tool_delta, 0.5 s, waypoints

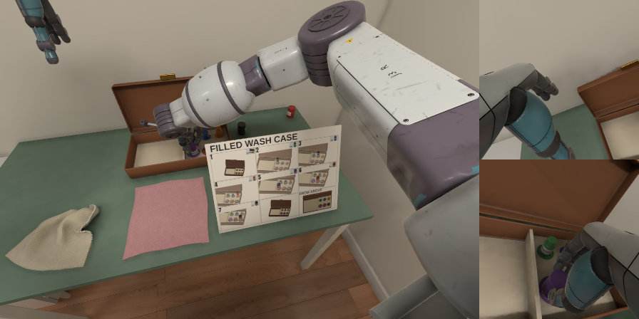R -200 577 602, -6 100 4, 29 -2 96, 29, tips 20 32 153, 30 83 155, 5 81 154. L -447 177 535, 0 100 0, 39 0 -92, 119, tips 22 14 152, 30 -130 154, 6 -130 154. Base. Head -23 48. Camera 653, 0 74 67, 100 0 0

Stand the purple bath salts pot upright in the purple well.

R499500512500500500485t502518496i499486496m500495498 L500500500 B500500500
